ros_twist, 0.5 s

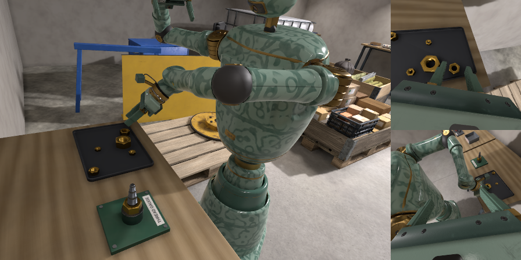R 301 -240 389, 13 77 -62, 98 -20 -4, 110. L 504 -145 68, 64 -27 -72, -41 -91 -2, 44. Camera 763 568 476, -53 -69 -50, -83 54 13

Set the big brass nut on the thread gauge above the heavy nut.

right_twist: {linear: {x: 0.000, y: 0.000, z: 0.000}, angular: {x: 0.00, y: 0.00, z: 0.00}}
right_gripper: {position: 0.110}
left_twist: {linear: {x: 0.025, y: -0.012, z: -0.083}, angular: {x: 0.00, y: 0.00, z: 0.08}}
left_gripper: {position: 0.044}
